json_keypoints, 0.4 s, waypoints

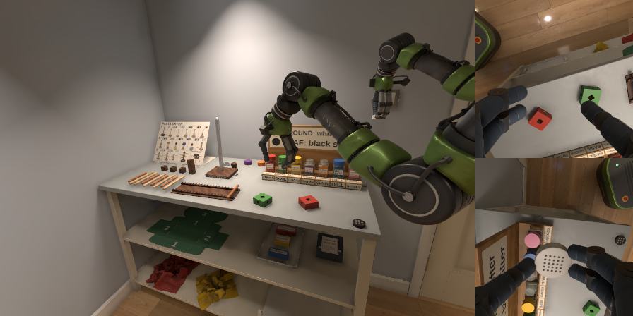R 726 -23 342, 0 0 -100, -95 31 0, 33, tips 0 -28 145, 12 23 146, -12 22 146. L 569 435 247, 6 2 -100, 78 62 6, 57, tips 0 38 145, 12 -36 147, -12 -37 147. Base. Camera -73 620 478, 95 -9 -31, -11 -99 -6
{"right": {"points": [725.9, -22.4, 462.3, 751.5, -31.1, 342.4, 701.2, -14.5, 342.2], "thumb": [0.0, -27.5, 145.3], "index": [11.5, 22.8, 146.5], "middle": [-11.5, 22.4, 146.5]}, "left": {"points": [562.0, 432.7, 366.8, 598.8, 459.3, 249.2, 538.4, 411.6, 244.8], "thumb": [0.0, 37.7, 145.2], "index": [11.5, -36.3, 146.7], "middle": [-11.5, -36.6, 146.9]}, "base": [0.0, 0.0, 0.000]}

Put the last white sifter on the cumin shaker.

{"right": {"points": [727.7, -25.5, 461.2, 746.2, -31.9, 341.3, 709.7, -19.8, 341.2], "thumb": [0.0, -22.2, 144.3], "index": [11.5, 18.7, 145.4], "middle": [-11.5, 18.4, 145.4]}, "left": {"points": [563.4, 429.7, 367.2, 600.3, 456.5, 249.6, 539.7, 408.7, 245.1], "thumb": [0.0, 37.9, 145.2], "index": [11.5, -36.0, 146.8], "middle": [-11.5, -37.0, 146.9]}, "base": [-0.1, 9.5, -0.013]}
